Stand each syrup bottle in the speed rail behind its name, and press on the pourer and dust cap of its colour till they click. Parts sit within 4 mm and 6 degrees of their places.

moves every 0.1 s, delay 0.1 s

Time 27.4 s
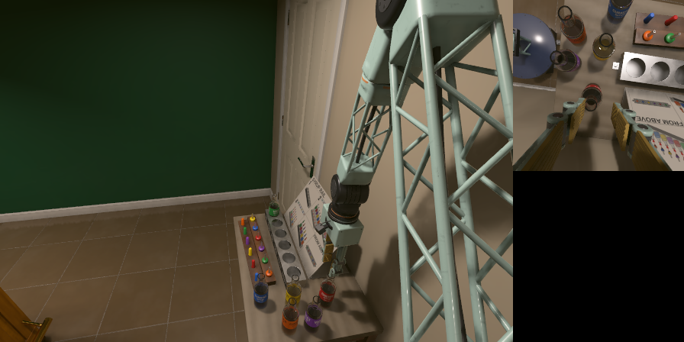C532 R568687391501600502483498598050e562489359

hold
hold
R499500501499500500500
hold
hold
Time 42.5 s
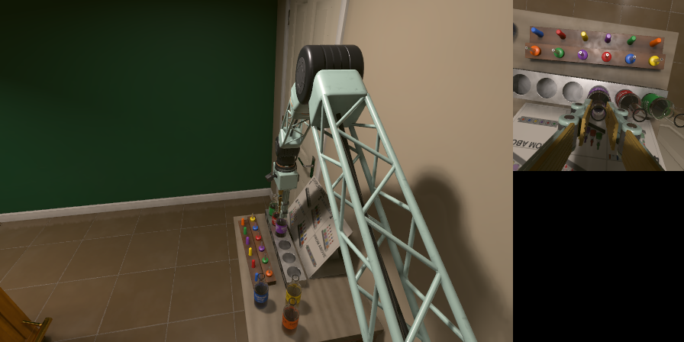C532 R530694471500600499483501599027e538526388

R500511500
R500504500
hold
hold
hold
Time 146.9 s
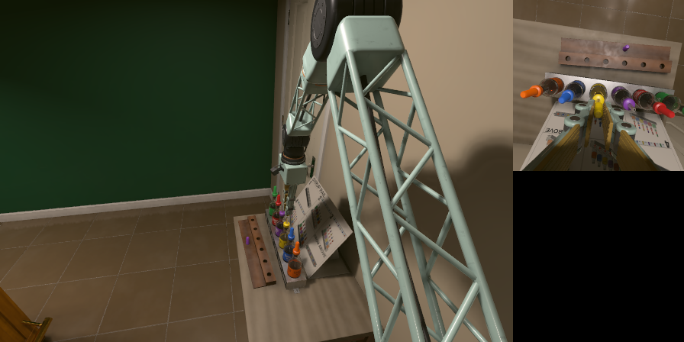C532 R534673452499600500483500599014e541502371

hold
hold
hold
R500507500
R499514500
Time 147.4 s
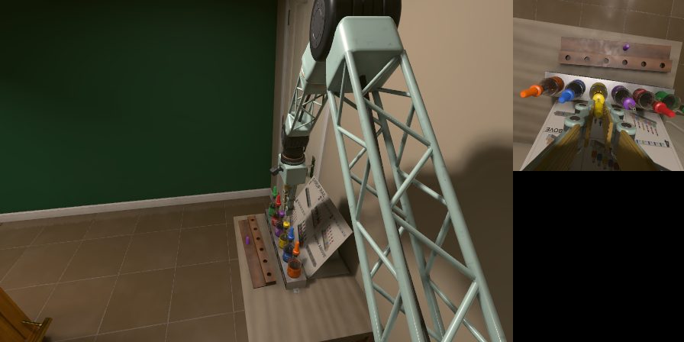C532 R534673452500600500483500599014e540502372

R499519500
R500519500
R500519500
R500520500
R500516500
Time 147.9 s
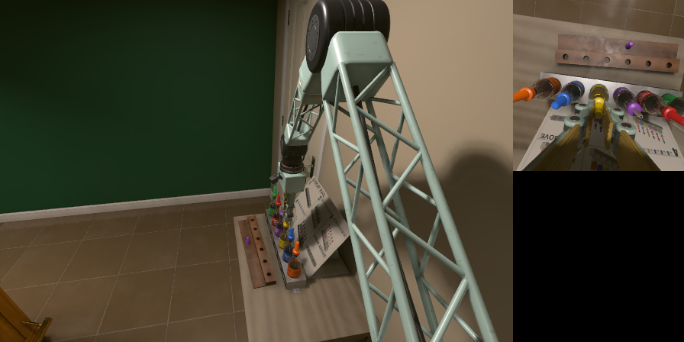C532 R534682452500600500483500599014e540507376

R500510500
R500508500
hold
hold
hold
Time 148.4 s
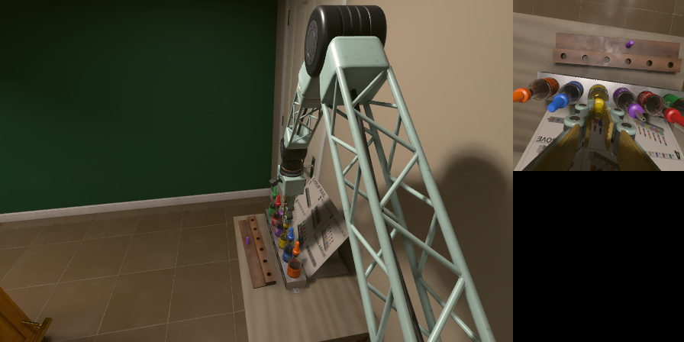C532 R534685453500600500483500599014e540510378

hold
R500503500500500500525
R500499500
hold
R500498499
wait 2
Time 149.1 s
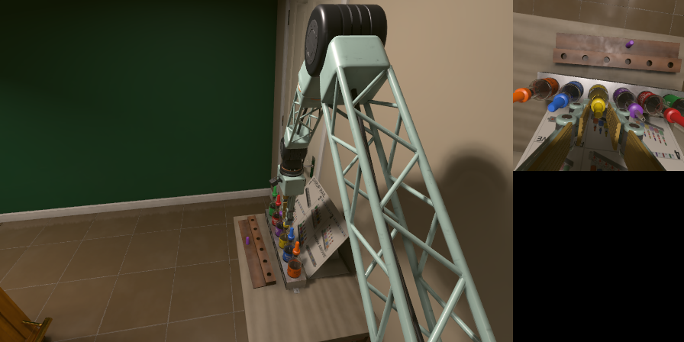C532 R534685452500600500483500599038e540509377

hold
hold
R486499499
R471500498
R459508501
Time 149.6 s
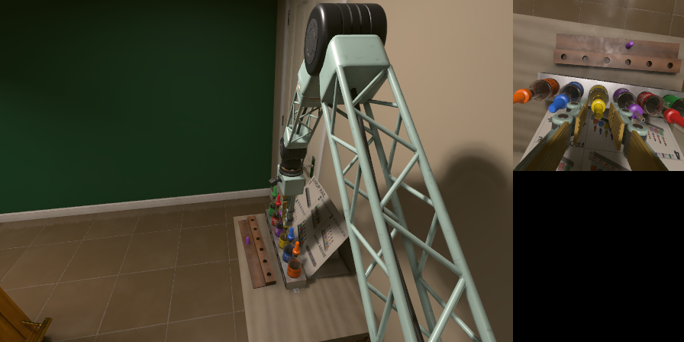C532 R531685452500600500483500599040e538509377

R454518505
R456528511
R460534514
R464538516
R465540516
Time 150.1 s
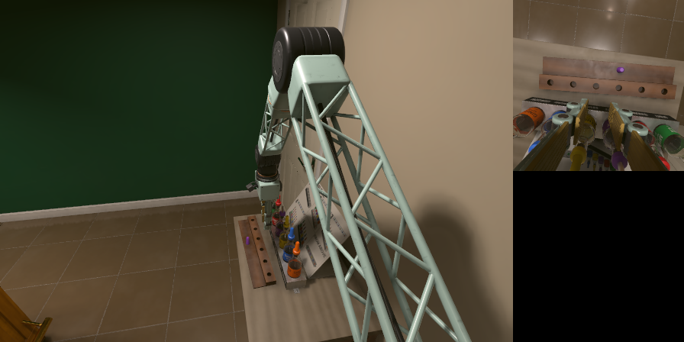C532 R509695456501600499483501599040e523520383

R465539516
R466537516
R473530513
R481521508
R491510504
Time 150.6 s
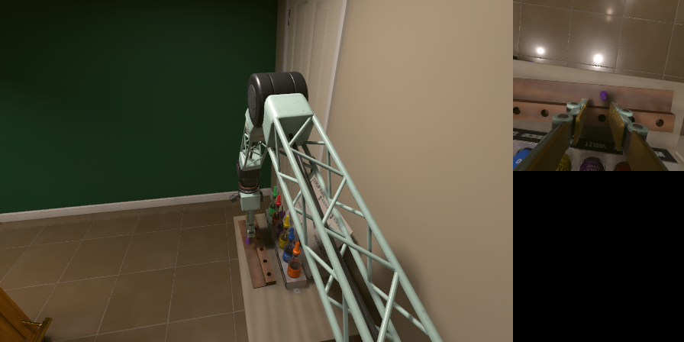C532 R491715463501600498483502599040e511541391

R497503502
hold
hold
hold
hold
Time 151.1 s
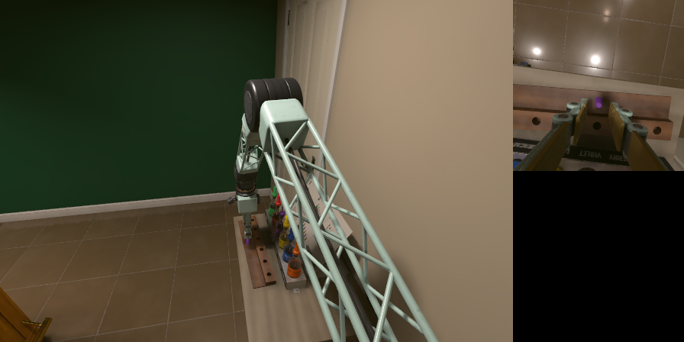C532 R488718464500600500483500599040e509543391

R501511501
R501523502
R500529501
R500525500
R500518500
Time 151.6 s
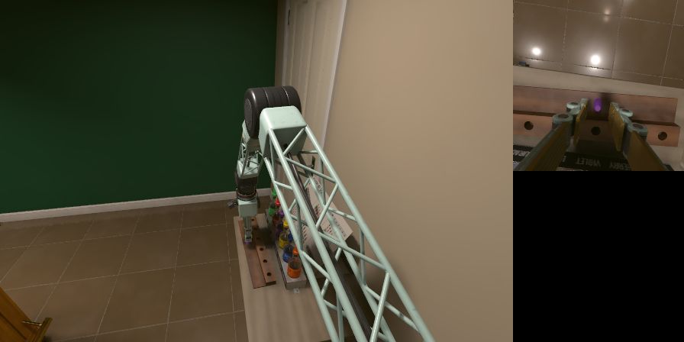C532 R488726465500600500483500599040e509549394

R500512500500500501460
R500506500
hold
R500501500
hold
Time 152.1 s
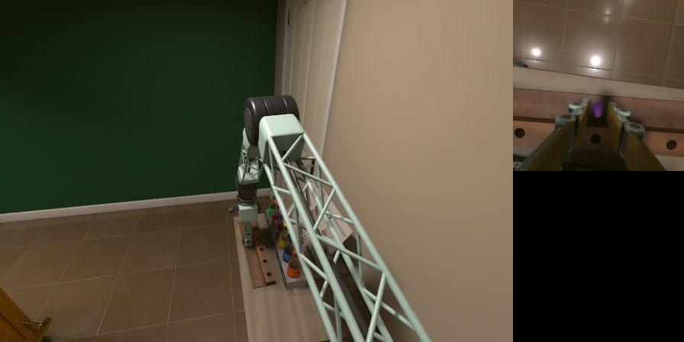C532 R488732465499600499483500599027e509554396

hold
hold
hold
R500486500
R501471500
R505456500
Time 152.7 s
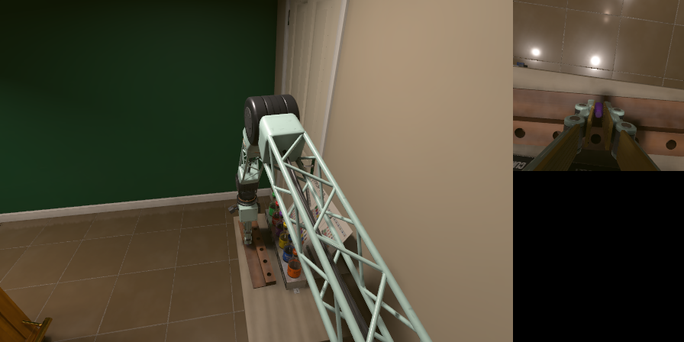C532 R488730465499600500483500599014e509552395

R510451501
R516449503
R522450503
R528455505
R534457505
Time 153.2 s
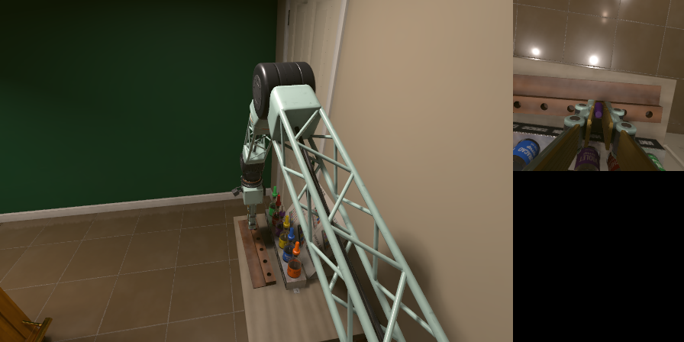C532 R495704466499600501483499599014e515532388

R537461505499500499500
R539462505
R539463505
R540463506
R538465505
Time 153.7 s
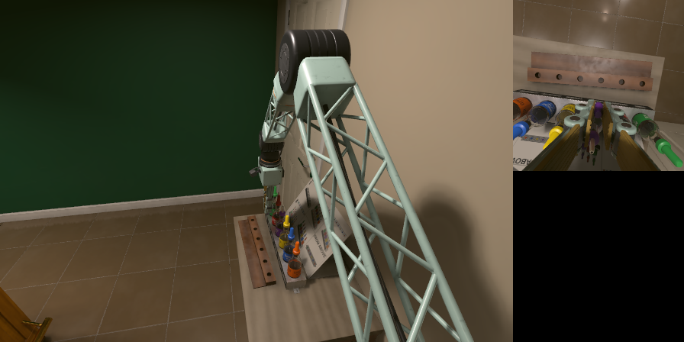C532 R515682468499600501483499599014e529518382

R534471505
R524488504
R514503503
R506508501
R502503500
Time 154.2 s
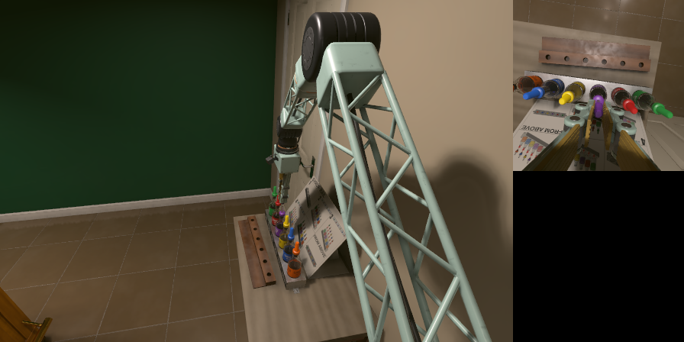C532 R530672471499600500483500599014e539512380

hold
hold
hold
hold
R500507500
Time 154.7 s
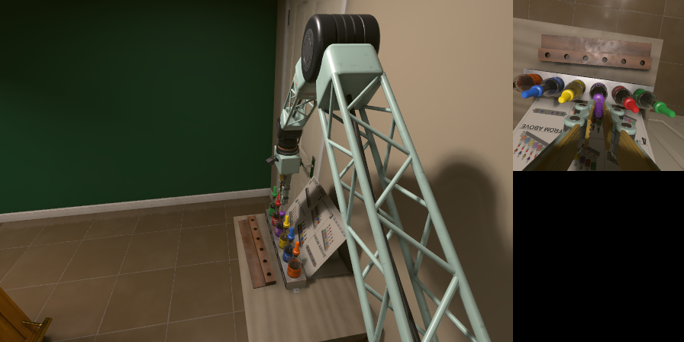C532 R531672471500600500483500599014e539513380

R499514500
R499519501
R500520500
R500520500
R500519500
